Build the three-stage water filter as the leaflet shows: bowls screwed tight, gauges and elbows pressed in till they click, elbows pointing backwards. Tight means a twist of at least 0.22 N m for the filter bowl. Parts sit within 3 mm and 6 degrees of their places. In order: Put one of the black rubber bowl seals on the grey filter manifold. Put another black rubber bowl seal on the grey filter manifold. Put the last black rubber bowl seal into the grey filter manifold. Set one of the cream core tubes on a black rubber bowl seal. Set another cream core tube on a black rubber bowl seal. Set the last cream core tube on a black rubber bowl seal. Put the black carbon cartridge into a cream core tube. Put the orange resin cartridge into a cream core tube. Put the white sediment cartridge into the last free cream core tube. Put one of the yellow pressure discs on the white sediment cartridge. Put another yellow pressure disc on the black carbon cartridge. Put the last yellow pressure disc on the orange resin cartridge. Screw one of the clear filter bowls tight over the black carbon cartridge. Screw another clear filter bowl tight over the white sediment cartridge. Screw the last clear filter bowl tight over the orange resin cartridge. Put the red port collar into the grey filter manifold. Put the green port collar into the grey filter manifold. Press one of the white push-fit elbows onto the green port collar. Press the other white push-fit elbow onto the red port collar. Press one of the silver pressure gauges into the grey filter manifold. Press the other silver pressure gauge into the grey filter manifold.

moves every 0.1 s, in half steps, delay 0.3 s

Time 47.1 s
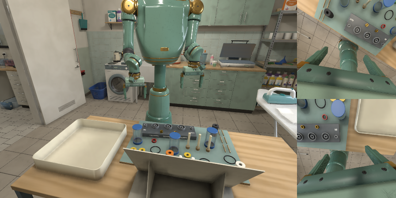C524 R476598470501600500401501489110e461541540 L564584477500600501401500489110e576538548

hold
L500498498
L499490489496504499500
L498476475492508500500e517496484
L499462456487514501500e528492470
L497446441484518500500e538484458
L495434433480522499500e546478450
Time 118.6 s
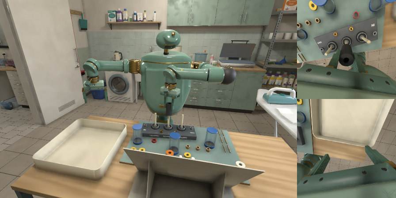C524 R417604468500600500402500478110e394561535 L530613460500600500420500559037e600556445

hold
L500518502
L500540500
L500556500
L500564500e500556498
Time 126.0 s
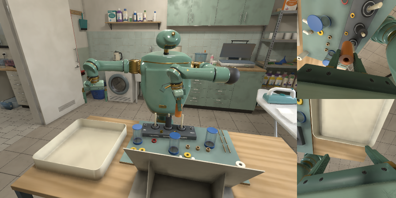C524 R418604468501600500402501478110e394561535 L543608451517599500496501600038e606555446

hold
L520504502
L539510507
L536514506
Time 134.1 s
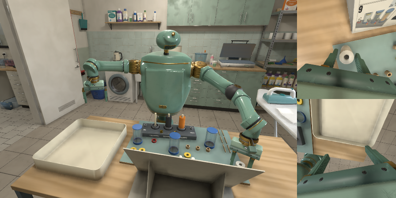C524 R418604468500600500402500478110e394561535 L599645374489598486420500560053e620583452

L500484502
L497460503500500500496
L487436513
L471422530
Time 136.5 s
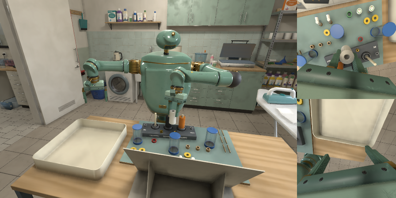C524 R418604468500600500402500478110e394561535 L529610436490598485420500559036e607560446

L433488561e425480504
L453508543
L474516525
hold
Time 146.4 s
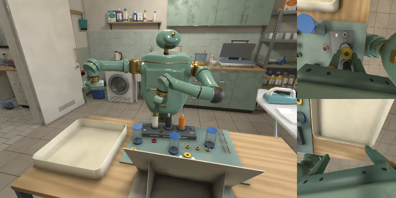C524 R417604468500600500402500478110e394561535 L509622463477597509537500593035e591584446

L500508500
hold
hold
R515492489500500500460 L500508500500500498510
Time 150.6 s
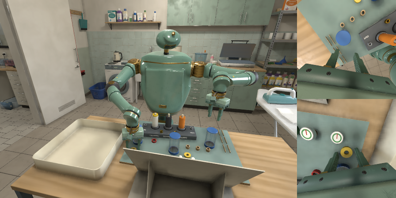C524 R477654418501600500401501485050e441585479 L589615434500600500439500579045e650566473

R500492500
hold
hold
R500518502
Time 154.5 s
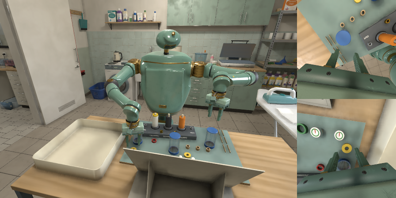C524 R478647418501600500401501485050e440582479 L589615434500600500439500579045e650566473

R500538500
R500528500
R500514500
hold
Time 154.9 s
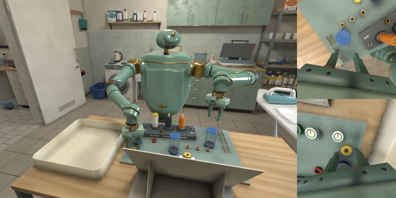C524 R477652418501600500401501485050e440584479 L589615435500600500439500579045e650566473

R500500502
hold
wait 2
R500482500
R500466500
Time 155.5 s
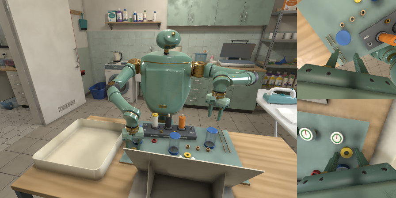C524 R477655418501600500401501485050e441586479 L589615434500600500439500579045e650566473

R502460500
R502466502
R500480502
hold
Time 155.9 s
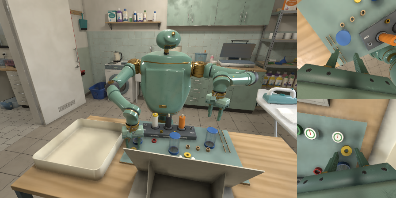C524 R477651418501600500401501485050e441585479 L589615434500600500439500579045e650566473

R500498500
hold
hold
hold
R500518502e502504498
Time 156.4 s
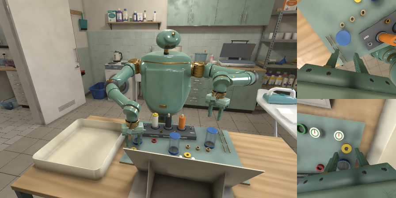C524 R477647418501600500401501485050e440582479 L589615434500600500439500579045e650566473

R500536502
R500538502
R500528502
R500516502
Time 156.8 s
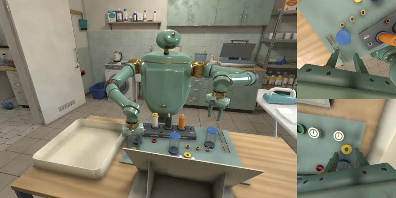C524 R477650418501600500401501485050e440582479 L589615435500600500439500579045e650567473

hold
hold
hold
R500498500
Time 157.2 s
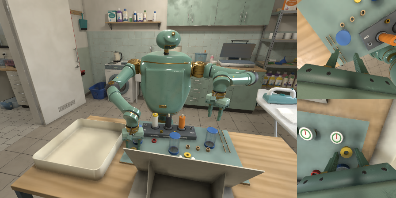C524 R477655419501600500401501485050e441586479 L589615435500600500439500579045e650567473

R500498500500500500480
hold
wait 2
R500494500
R500474500
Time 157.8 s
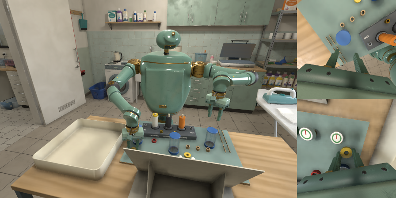C524 R477655418501600500401501485033e441586479 L589615434500600500439500579045e650567473

R502448502
R502420502
R503404503
R512398509
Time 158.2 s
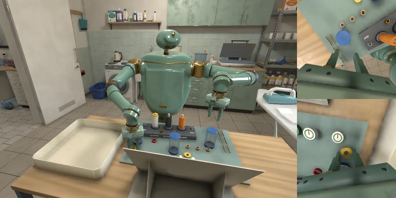C524 R477651418501600500401501485033e441585479 L589615434500600500439500579045e650567473

R528402521
R549422536
R568442546500502500500
R580468555
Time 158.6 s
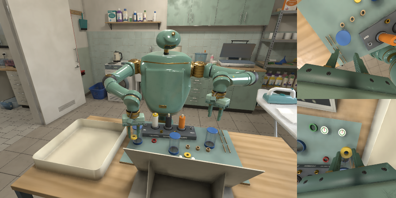C524 R479631420501600500401501485033e437574478 L589615434500600500439500579045e650567473

R587484559
R589492559
R589494561
R591494561500500498500
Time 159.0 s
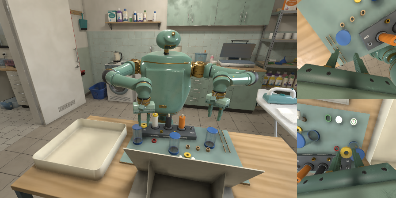C524 R494621430500600499401500486033e438565477 L589615435500600500439500579045e650567473

R587492561
R589492561
R585494558
R571494549
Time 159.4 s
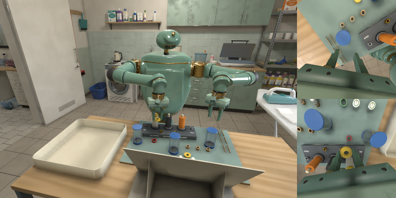C524 R513619443500600500401500486033e447561474 L589615435500600500439500579045e650567473

R551496536
R527498518
hold
R500498502
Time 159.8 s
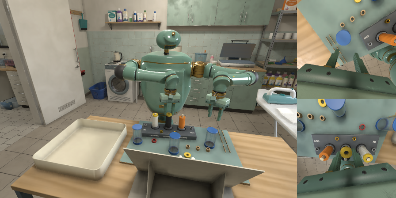C524 R529618454500600500401500486033e459557471 L590615435500600500439500579045e650567473

hold
R499500504
R495504521
R491508539
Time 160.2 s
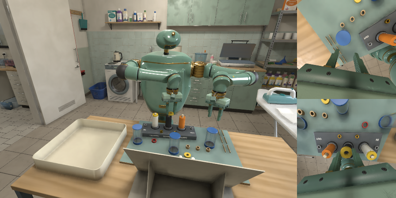C524 R531618456500600500401500486033e461557471 L589615434500600500439500579045e650567473

R492514535500498498500
R495518521
R498520510
R499522504 L500500500
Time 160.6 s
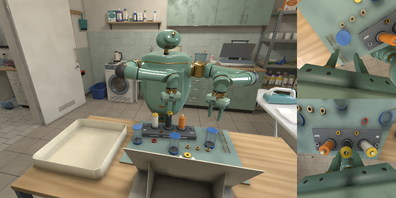C524 R530619461500600500401500486033e460556471 L590615435500600500439500579045e650567473

R500522502
R500520502
R500512500
hold
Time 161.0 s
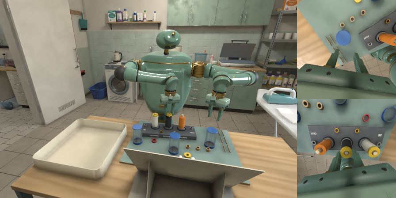C524 R530624463501600500401501485033e459559471 L590615434500600500439500579045e650567473

hold
hold
R500506500500500502512 L484502488500514502505
R498502500 L466508476497532503500
R498480500 L447528461497548503500
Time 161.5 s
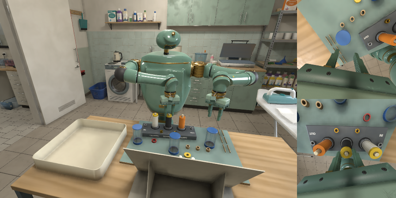C524 R530625463501600500401501485033e459561471 L589615435500600500439500579045e650567473

R491454502 L433548452497560505500
R462450504e463472510 L425560450498566508500
R430462503500502498500 L425562450498568508500
R409480504 L425562450498568508500e429562461
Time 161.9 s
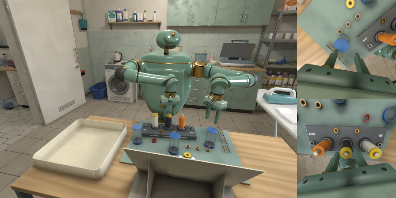C524 R530625463500600500401500485045e459559471 L585617431498600499453500588050e645569468

R398492506 L425562450498568508500
R396496505 L425562450498568508500
R394498505502500502500 L429560451500566508500
R394500505e416508553 L441550460501554506500
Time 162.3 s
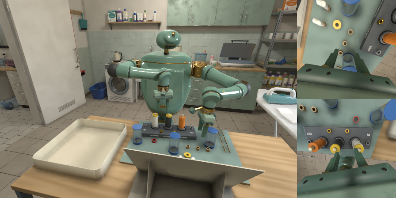C524 R517616463501600500401501486045e445555475 L567632418493600502507499600050e631581458

R396500505e415514561 L455536471499540506500
R396498507e421514566 L477520485497522503500
R396498507e429512570
R396498507e434510575
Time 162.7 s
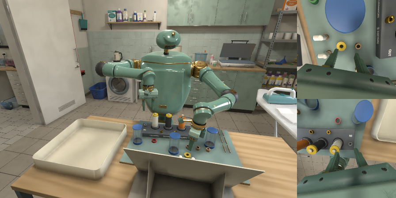C524 R495616464501600500401501486045e425556485 L552644408489599508551499586050e613591452

R396500505e442512575 L500500500500500500500
R394500505502500502500e448512576
R396500505
R415498505
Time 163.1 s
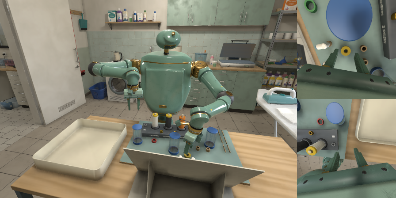C524 R473615465501600500401501486045e409559501 L549647407489599508559500580050e608592452

R439498505
R469500503
hold
hold
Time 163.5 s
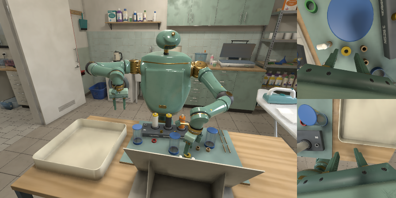C524 R452615466501600500401501486045e400561516 L549647406489599509560500580050e608593451

hold
hold
hold
L502518500
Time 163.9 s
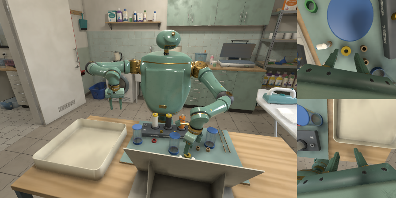C524 R448616466501600500401501486045e399562519 L549647406489599509560500580050e608593451

L502536498
L502538500
L502528500
L500516500
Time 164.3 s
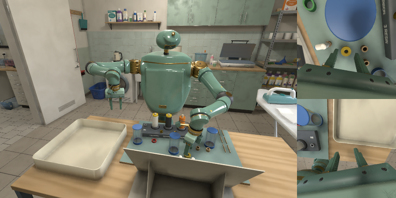C524 R448615466501600500401501486045e399562519 L550650406489599509560500580050e608593452

hold
hold
hold
L502500502500500500480
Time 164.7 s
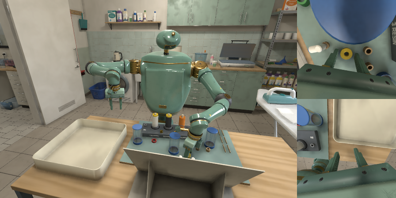C524 R448615466501600500401501486045e399562519 L550655406489599509560500580050e607596453

hold
L500498500
L500498500
L500484500
L500462502
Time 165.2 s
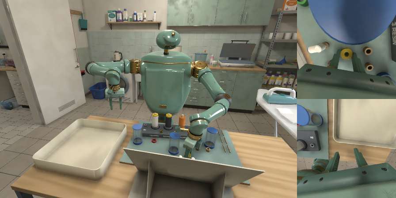C524 R448615466501600500401501486045e399562519 L550655406489599509560500580034e607597453

L501434506
L501414515
L499404531500500500500
L497408549
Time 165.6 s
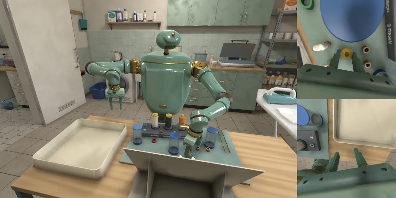C524 R448616466501600500401501486045e399562519 L549650406489599508560500580034e608595452

L497422567
L496438583
L495454595
L496466600
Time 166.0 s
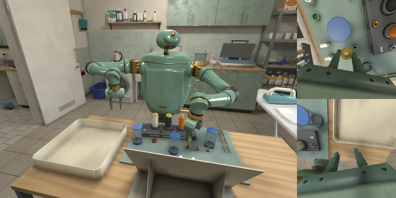C524 R448616466501600500401501486045e399562519 L549630414488599507559501580034e614585451

L496472602
L495474603
L493474603
L493476603
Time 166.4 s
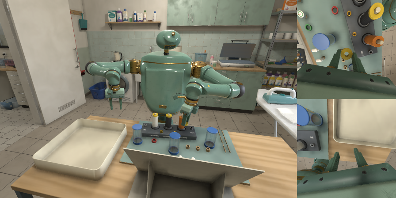C524 R448616466501600500401501486045e399562519 L548621434488599507559501581034e621579452

L496486589
L498506563
L498514536e492516500
L499510514e496514501
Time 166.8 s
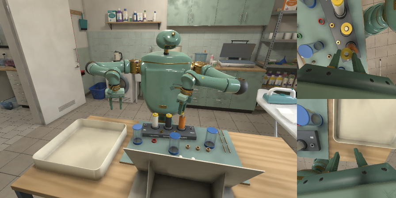C524 R448616466501600500401501486045e399562519 L547616453488599508559501581034e624574453

L499502504
hold
hold
L517504489
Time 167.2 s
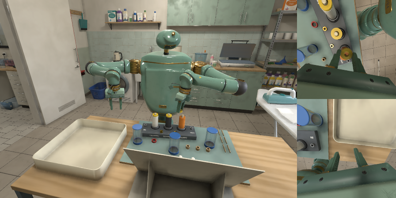C524 R448615466501600500401501486045e399561519 L546618462489599509559500580034e624575453

L530510478
L525514481
L512518490498500500500
L503520497
L500520498
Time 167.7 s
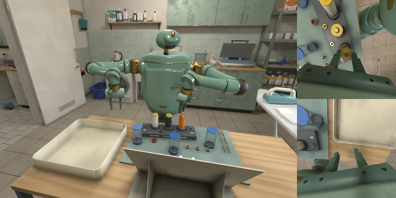C524 R448616466501600500401501486045e399561519 L549619460488599509560500580034e627576455

L502520500
L502520500
L500512502
L500504502
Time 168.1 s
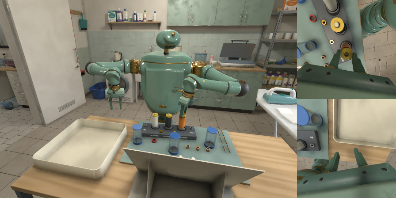C524 R448616466501600500401501486045e399561519 L551623458489599508560500580034e629578456

hold
hold
L500504502500500500538
hold
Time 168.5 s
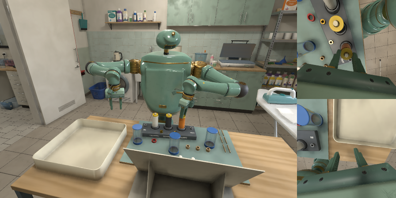C524 R448615466501600500401501486045e399561519 L551626458489599508560500580034e629580457

hold
L500498500
L500484500
L500464500
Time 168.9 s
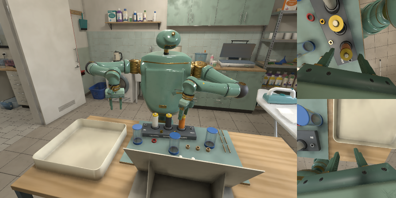C524 R448616466501600500401501486045e399561519 L551626458489599508560500580073e629581457

L494456482500484498500
L480462452499458496500
L467478427497438493500
R498500500 L462498415497426493500
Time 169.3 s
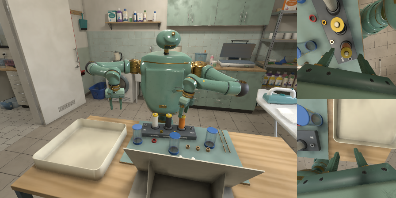C524 R448615466501600500401501486045e399561519 L551621458488599508558500581072e629578456

L461508411497422493500e446490476
L461510409497420493500
L461512411500420492500
L459512411502420492500
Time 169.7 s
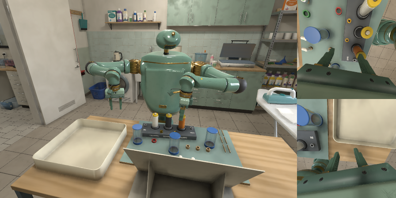C524 R448616466501600500401501486045e399561519 L544618442492600502514499599072e621571451

L463510420501428494500
L473508439499444496500
L484504463498466498500
L493502484498484500500
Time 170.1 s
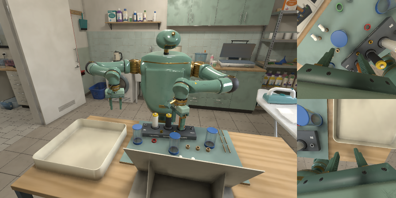C524 R448616466501600500401501486045e399561519 L535621422498600500457499590072e607568446

hold
hold
hold
L500516498
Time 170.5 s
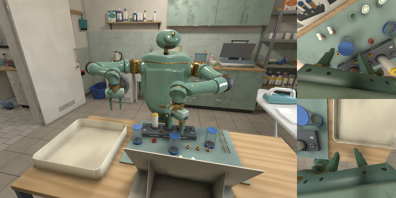C524 R448616466501600500401501486045e399561519 L532622415500600500438500578072e599566444

L499534496
L499546496
L500548498500500500500
L502540502
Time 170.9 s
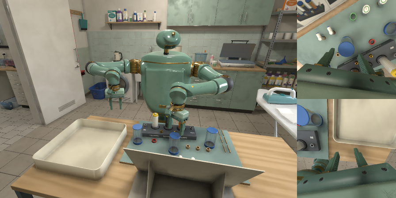C524 R448615466501600500401501486045e399561519 L532624415500600500438500578072e599567445

L502526502
L500512500
hold
hold
